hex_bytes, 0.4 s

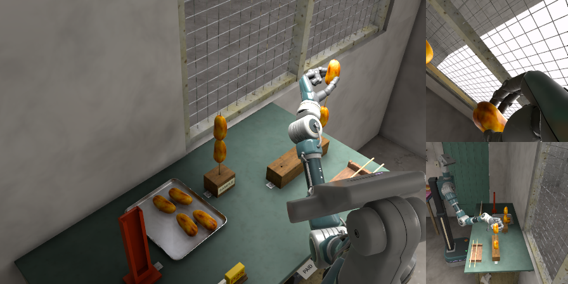R 351 759 1142, 79 -30 54, -57 -3 82, 29, tips 13 24 124, 24 69 125, 6 67 125, -10 43 56, -22 41 51. Base. Camera 1930, 0 67 74, 100 0 0

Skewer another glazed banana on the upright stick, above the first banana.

A3E8167197F47D47E1DAF800800800800800800800800800800800800800800800800800800
